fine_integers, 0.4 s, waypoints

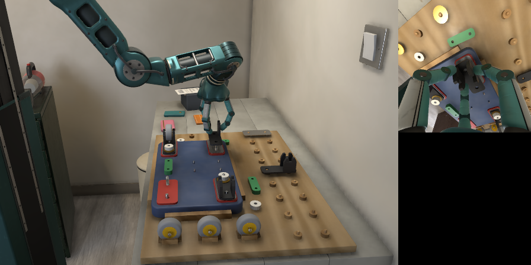R 453 219 909, 0 0 -100, 62 -78 0, 38, tips 0 -27 152, 24 14 151, -24 14 152. Base. Camera 497 -789 1323, -8 91 -40, 100 8 -1
45349,21878,90915,29672,10303,5,3811,0,-2711,15165,2358,1362,15140,-2401,1386,15171,0,0,0

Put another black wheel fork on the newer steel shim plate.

45374,21828,89402,29673,10314,8,2323,0,-1747,14793,1554,759,14819,-1403,288,14671,0,0,-2
